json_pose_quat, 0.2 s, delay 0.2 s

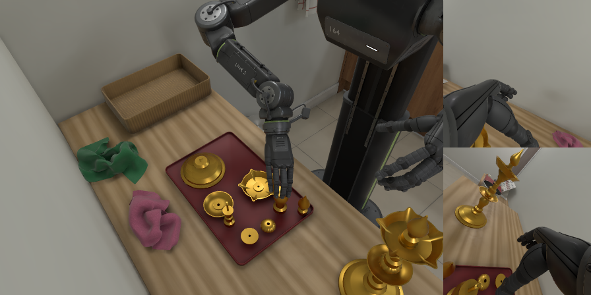R 462 111 1042, 15 11 -98, 52 83 17, 81, tips 13 -10 103, 18 89 104, 3 90 105, -11 90 102, -24 88 86. L 445 295 1299, 48 -66 -58, -79 -61 4, 81, tips 13 10 103, 18 -89 104, 3 -89 105, -11 -90 102, -24 -88 86. Base. Camera 815 431 1696, -34 -57 -75, -80 59 -8
{"right": {"position": [0.462, 0.111, 1.042], "rotation": [0.056, 0.279, 0.956, 0.075], "gripper": 0.081, "thumb": [0.013, -0.010, 0.103], "index": [0.018, 0.089, 0.104], "middle": [0.003, 0.090, 0.105], "ring": [-0.011, 0.090, 0.102], "little": [-0.024, 0.088, 0.086]}, "left": {"position": [0.445, 0.295, 1.299], "rotation": [0.216, 0.803, -0.384, 0.402], "gripper": 0.081, "thumb": [0.013, 0.010, 0.103], "index": [0.018, -0.089, 0.104], "middle": [0.003, -0.089, 0.105], "ring": [-0.011, -0.090, 0.102], "little": [-0.024, -0.088, 0.086]}, "base": [0.000, 0.000, 0.000]}

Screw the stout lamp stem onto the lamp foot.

{"right": {"position": [0.439, 0.093, 1.013], "rotation": [0.000, 0.340, 0.940, -0.001]}, "left": {"position": [0.445, 0.296, 1.299]}}
